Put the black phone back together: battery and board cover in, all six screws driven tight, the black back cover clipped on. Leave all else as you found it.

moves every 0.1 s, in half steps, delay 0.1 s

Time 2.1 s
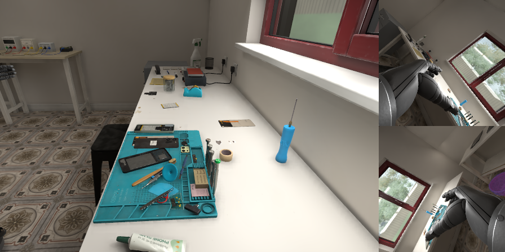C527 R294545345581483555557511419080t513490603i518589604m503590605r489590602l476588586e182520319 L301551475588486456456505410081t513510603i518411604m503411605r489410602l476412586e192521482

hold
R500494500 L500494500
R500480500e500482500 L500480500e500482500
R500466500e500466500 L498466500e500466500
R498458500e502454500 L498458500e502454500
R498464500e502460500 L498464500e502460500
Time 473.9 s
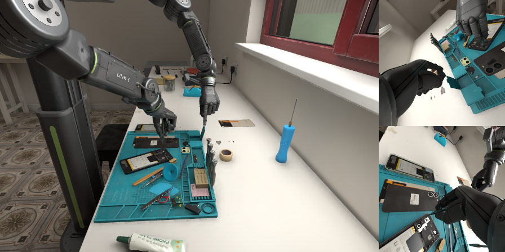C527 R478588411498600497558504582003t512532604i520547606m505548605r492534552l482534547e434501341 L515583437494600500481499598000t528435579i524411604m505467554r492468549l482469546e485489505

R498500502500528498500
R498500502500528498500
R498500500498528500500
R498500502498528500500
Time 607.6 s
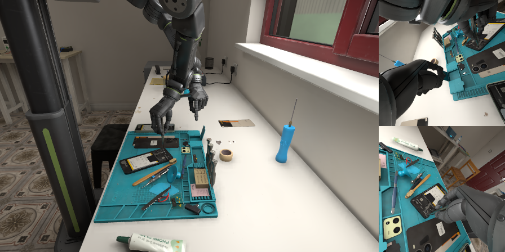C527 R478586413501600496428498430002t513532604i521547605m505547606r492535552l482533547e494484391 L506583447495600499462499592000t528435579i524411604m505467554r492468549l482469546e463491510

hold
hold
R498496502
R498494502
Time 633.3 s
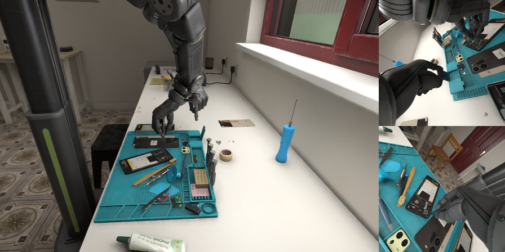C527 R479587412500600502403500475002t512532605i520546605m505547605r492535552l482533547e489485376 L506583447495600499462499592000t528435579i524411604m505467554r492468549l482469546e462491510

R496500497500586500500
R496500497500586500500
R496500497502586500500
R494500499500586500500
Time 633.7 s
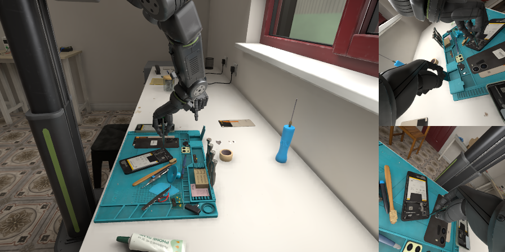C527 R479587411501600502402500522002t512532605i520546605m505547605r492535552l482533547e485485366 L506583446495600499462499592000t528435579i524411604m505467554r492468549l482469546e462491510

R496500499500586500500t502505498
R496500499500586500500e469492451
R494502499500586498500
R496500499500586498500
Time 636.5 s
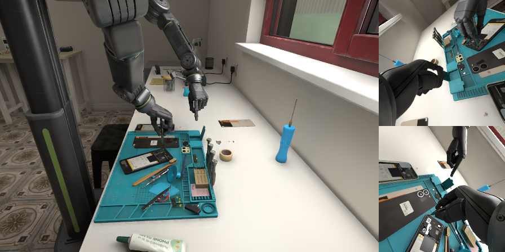C527 R477587412500600498592500539002t512532604i520547605m505547605r492535552l482533547e467491351 L506583447495600499462499592000t528435579i524411604m505467554r492468549l482469546e462491510

R498500502500556500500
R498500502500546500500e497524520
R498500502498534500500
R498500502500520500500
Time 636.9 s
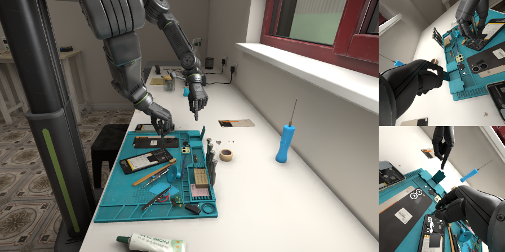C527 R477587412500600498599501512002t512532604i520547605m505547605r492535552l482533547e466495354 L505583446495600499462499592000t528435579i524411604m505467554r492468549l482469546e462491510

R498500502500510500500
hold
hold
hold
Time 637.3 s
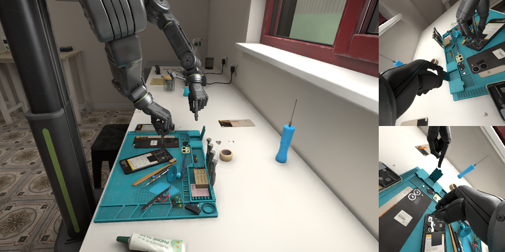C527 R477587412499600498600501508002t513532604i520547605m505547605r492535552l482533547e466495354 L505583446495600499462499592000t528435579i524411604m505467554r492468549l482469546e462491510

R500496502
R500492502
R500488502
R498486502500498500500
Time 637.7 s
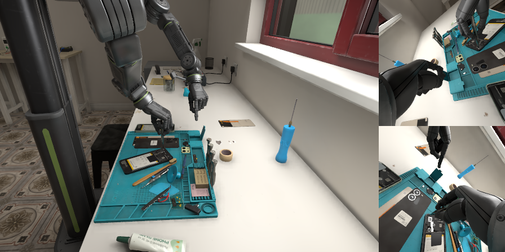C527 R477586413499600498600501508002t513532604i520547605m505547605r492535552l482533547e466495354 L506583447495600499462499592000t528435579i524411604m505467554r492468549l482469546e462491510

R496488499500482500500
R496492499500466500500
R496496499500450500500
R496498497500442500500
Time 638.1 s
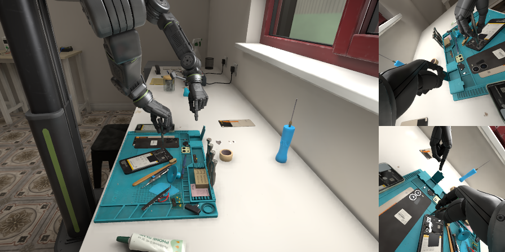C527 R477585412500600498598501522002t513532604i520547605m505547605r492535552l482533547e466492352 L505583447495600499462499592000t528435579i524411604m505467554r492468549l482469546e462491510

R496500497500432500500e513464480
R497500495500426500500
R498500498502418500500
R498498498502410502500e521456485
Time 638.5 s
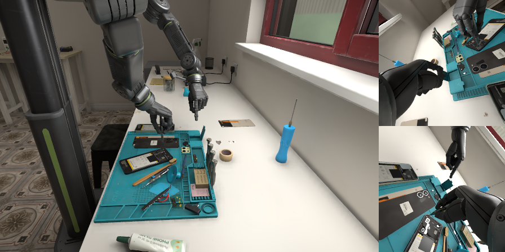C527 R477585412501600498582501558002t513532604i520547605m505547605r492535552l482533547e468486349 L505583446495600499462499592000t528435579i524411604m505467554r492468549l482469546e462491510

R498498498502398502500
R501498496500390502500
R501498496500380502500
R503498496500374502500
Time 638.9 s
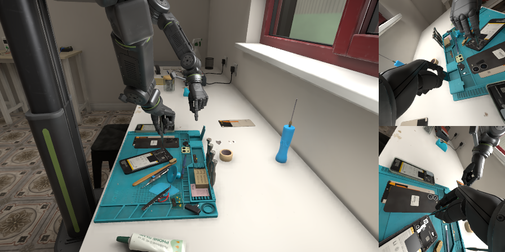C527 R477585412501600499535501593002t513532604i520547605m505547605r492535552l482533547e472480348 L505583446495600499462499592000t528435579i524411604m505467554r492468549l482469546e463491510

R503498496500368502500t500504499m500499500e534490526
R502498498498362502500
R504498499498360502500
R504498501498360502500
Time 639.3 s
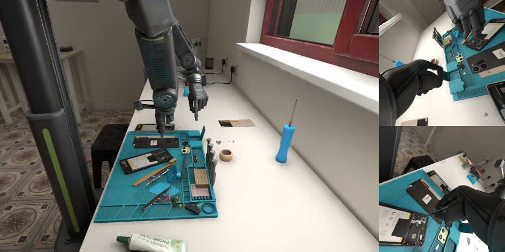C527 R477585411501600499462501593002t513532604i520547605m505547606r492535552l482533547e478479353 L506583446495600499462499592000t528435579i524411604m505467554r492468549l482469546e463491510

R506498503498362502500
R503498505498364500500
R503498507496370499500
R501498506496376499500
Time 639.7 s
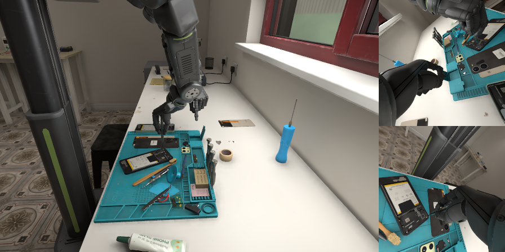C527 R478585411502600500409502541002t512532604i520547605m505547606r492535552l482533547e487480365 L506583447495600499462499592000t528435579i524411604m505467554r492468549l482469546e463491510

R501498506496386499500e534512582
R501498506498394500500
R499498508498404500500e515514559
R497498508498412500500e507518548
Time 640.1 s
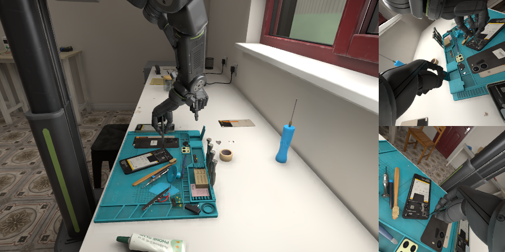C527 R479585411502600500402502482002t512532604i520547605m505547606r492535552l482533547e491482376 L506583447495600499462499592000t528435579i524411604m505467554r492468549l482469546e462491510

R497500508498422498500e504516539
R495500505498430498500
R495500505500436498500
R495498503500444500500
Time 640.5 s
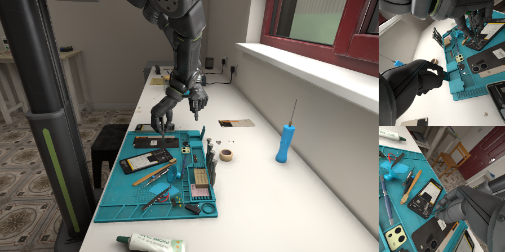C527 R478585412503600501418503444002t512532604i520547605m505547606r492535552l482533547e492484382 L506583446495600499462499592000t528435579i524411604m505467554r492468549l482469546e462491510

R497498504500460500500
hold
hold
hold
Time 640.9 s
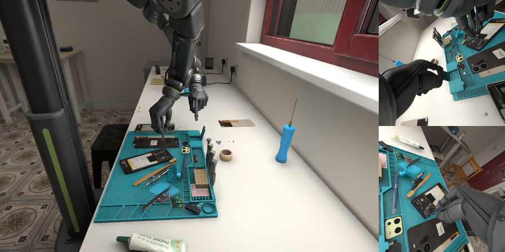C527 R478585412503600501429503430002t512532604i520547605m505547606r492535552l482533547e493483385 L506583447495600499462499592000t528435579i524411604m505467554r492468549l482469546e462491510

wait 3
R496502499
R496504499500500498500
R496506499
R496506501
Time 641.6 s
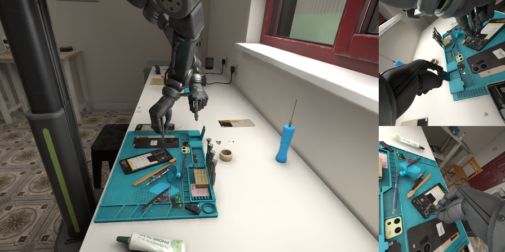C527 R478586412503600501429503430002t512532604i520547605m505547606r492535552l482533547e493484385 L506583447495600499462499592000t528435579i524411604m505467554r492468549l482469546e462491510

hold
R498504502
hold
hold
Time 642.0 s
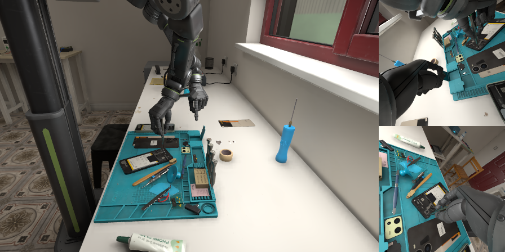C527 R478587412503600501429503430002t512532604i520547605m505547606r492535552l482533547e493484385 L506583447495600499462499592000t528435579i524411604m505467554r492468549l482469546e462491510

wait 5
Rt500505499i499497499m500497499r500500499
hold
R498502500
Rm500498499
hold
R498504502500502500500t500506498r500500499l501501499
R498504502500508500500t500507498i500497499
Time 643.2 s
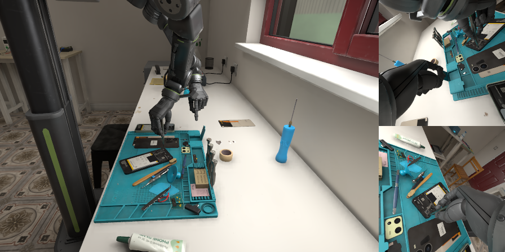C527 R478587412503600501429503430002t512532605i520547605m505547605r492535551l482533547e493485385 L505583447495600499462499592000t528435579i524411604m505467554r492468549l482469546e462491510

R498502502500516500500i500496499m500497499r500501498l500501499
R498502500498524498500l500500499
R498502500498530498500i499497499
R498502500500534500500
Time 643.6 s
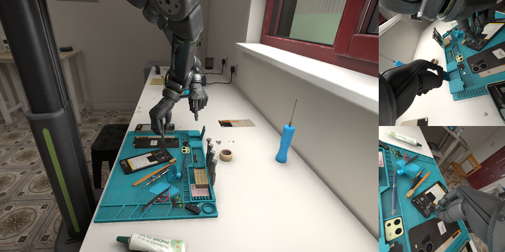C527 R478587412504600501423503437001t512532605i521546605m505547605r492535550l482534545e492485384 L505583447495600499462499592000t528435579i524411604m505467554r492468549l482469546e462491510

R498502500500536500500
R498502500500536500500t502507497l500500499
R500502500500538500500
R500502500500538500500
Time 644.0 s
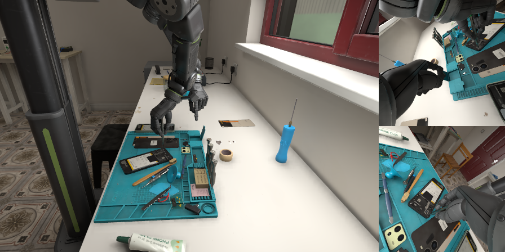C527 R478587412504600500412503453001t511532604i520546605m505547605r492535549l482534545e491485381 L505583447495600499462499592000t528435579i524411604m505467554r492468549l482469546e462491510

R498500500500538500500
R498500500500536500500
R498500500500536500500
R498500500500536500500
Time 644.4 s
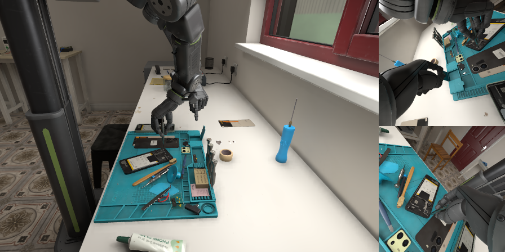C527 R478587412504600499404503472001t511532604i520546605m505546605r492535549l482534544e490485377 L506583447495600499462499592000t528435579i524411604m505467554r492468549l482469546e462491510

R498500502500538500500
R498500500500538500500
R498500500500538500500
R498500500500536500500
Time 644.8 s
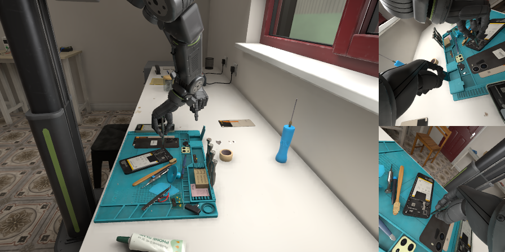C527 R478587412503600498400503492001t512532604i520546605m505546605r492535549l482534544e488485373 L506583447495600499462499592000t528435579i524411604m505467554r492468549l482469546e462491510

R498502500500536500500
R498500502500536500500
R498500500500534500500
R498500500500526500500
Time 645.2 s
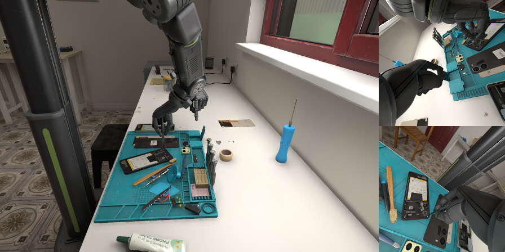C527 R478587412503600497401503512001t512532604i520546605m505546605r492535549l482534544e486485369 L506583447495600499462499592000t528435579i524411604m505467554r492468549l482469546e462491510

hold
hold
hold
R498500502500510498500
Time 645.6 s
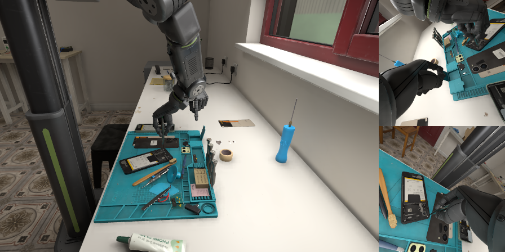C527 R479587412502600497402503521001t512532604i520546605m505546605r492535549l482534544e485485368 L505583446495600499462499592000t528435579i524411604m505467554r492468549l482469546e462491510

R498500502500522498500
R498500500500532500500
R498500500500536500500
R498500500500536500500
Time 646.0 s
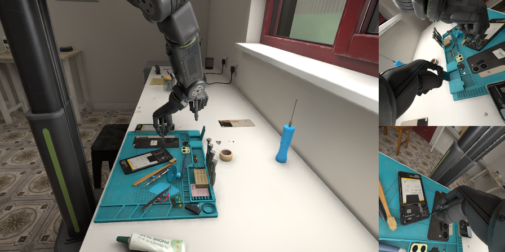C527 R479587412502600497405503532001t512532604i520546605m505546605r492535549l482534544e484485365 L506583447495600499462499592000t528435579i524411604m505467554r492468549l482469546e462491510

R498500502500536500500
R498500500500536500500
R498500500500536500500e491496482
R498500500500536500500
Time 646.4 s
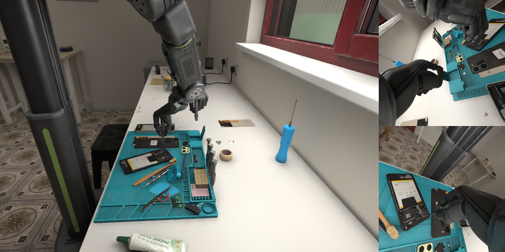C527 R479587412502600496414503550001t512533604i520546605m505546605r492535549l482534544e482485362 L506583447495600499462499592000t528435579i524411604m505467554r492468549l482469546e462491510

R498500500500536500500
R498500502500536500500
R498500502500536498500
R498500502500538498500
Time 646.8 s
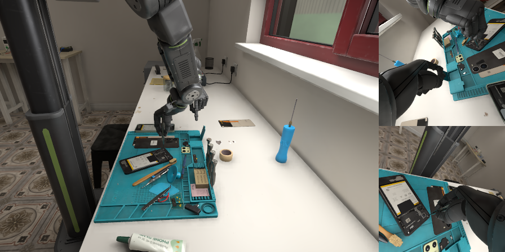C527 R479587412501600496425503567001t512533604i520546605m505546605r492535549l482534544e480484359 L506583447495600499462499592000t528435579i524411604m505467554r492468549l482469546e462491510

R498500500500538500500
R496500499500536500500
R496500499500536500500
R498500502500536500500
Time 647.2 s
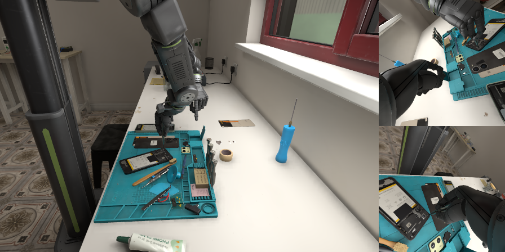C527 R479587412500600496441503580001t512533604i520546605m505546605r492535549l482534544e478483356 L505583446495600499462499592000t528435579i524411604m505467554r492468549l482469546e462491510

R498500500500536500500
R498500502500536498500
R498500500500536498500
R498500500500538498500
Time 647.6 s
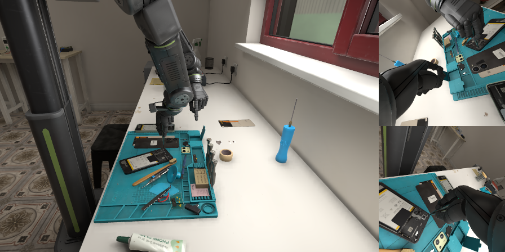C527 R479587412499600496458504591001t512533604i520546605m505546605r492535549l482534544e476483353 L505583447495600499462499592000t528435579i524411604m505467554r492468549l482469546e462491510

R496500501500536500500
R496500501500536500500
R496500501500536500500
R498500502500532500500
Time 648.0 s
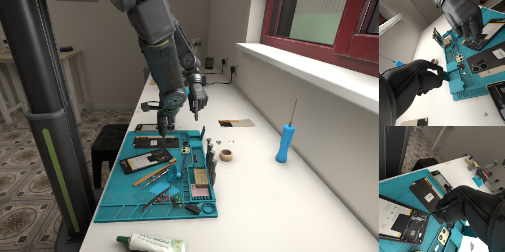C527 R479587411499600496477504597001t512533604i520546605m505546605r492535549l482534544e474482351 L505583447495600499462499592000t528435579i524411604m505467554r492468549l482469546e462491510

R496500501500528500500
R498500502
hold
R498500502500504500500
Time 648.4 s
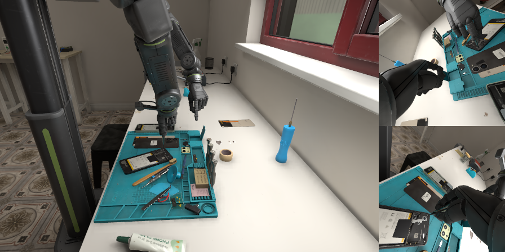C527 R479587411498600496491504600001t512533604i520546605m505546605r492535549l482534544e475481351 L505583447495600499462499592000t528435579i524411604m505467554r492468549l482469546e462491510

hold
hold
hold
Rt501506499
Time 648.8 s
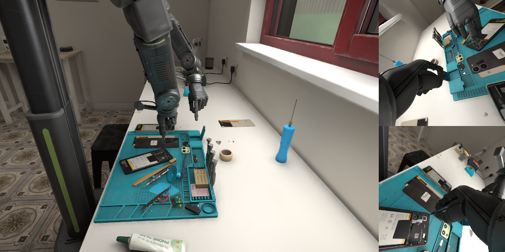C527 R479587411498600496493503600001t512533604i520546605m505546605r492535549l482534544e475481351 L505583447495600499462499592000t528435579i524411604m505467554r492468549l482469546e462491510

Rt501505499m500498499l500500501
Rr500500501
Ri499498499
Rr500499501l501500501
Rt501504499
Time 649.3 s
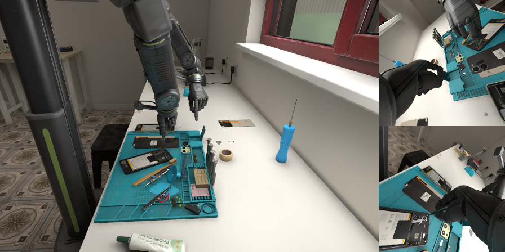C527 R479587411498600496493503600001t512532604i520546605m505546605r492535550l482534545e475481351 L505583447495600499462499592000t528435579i524411604m505467554r492468549l482469546e462491510

hold
Rr500500501l500500501
Rm500499499
R496498501
R496496501
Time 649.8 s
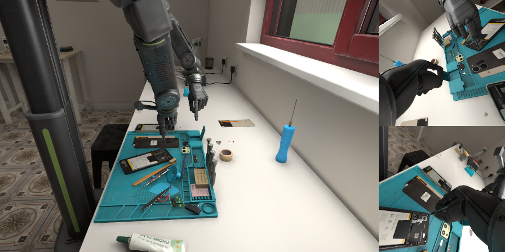C527 R479587411498600496493503600002t512532604i520547605m505547605r492535551l482534546e475481351 L505583447495600499462499592000t528435579i524411604m505467554r492468549l482469546e462491510

R496492501
R498486502
R498484502500490498500
R498488502500472498500
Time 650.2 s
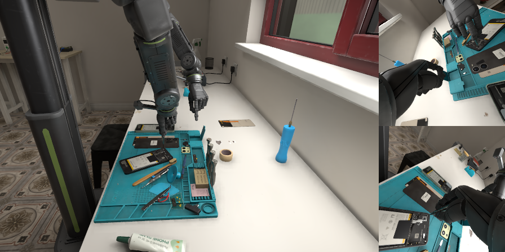C527 R479586411498600496493503600002t512532604i520547605m505547605r492535551l482534546e475479350 L506583446495600499462499592000t528435579i524411604m505467554r492468549l482469546e462491510

R495494503500450500500
R495498503500432500500
R497498504500416500500
R497498504502402500500
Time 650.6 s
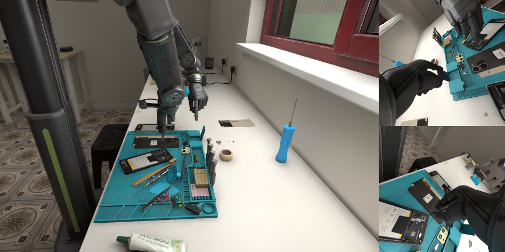C527 R478585411500600496466503594002t512532604i520547605m505547605r492535551l482534546e476481352 L505583446495600499462499592000t528435579i524411604m505467554r492468549l482469546e462491510

R500500502502388500500
R500500502502374500500
R500500502500364498500e555510586
R498498502500358498500
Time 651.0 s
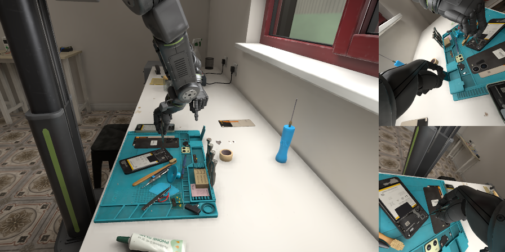C527 R478586412502600498417502556002t512532604i520547605m505547605r492535551l482534546e482484361 L506583447495600499462499592000t528435579i524411604m505467554r492468549l482469546e462491510

R500498502500360498500
R500498502500368500500
R500498502498380500500
R500498502498394500500
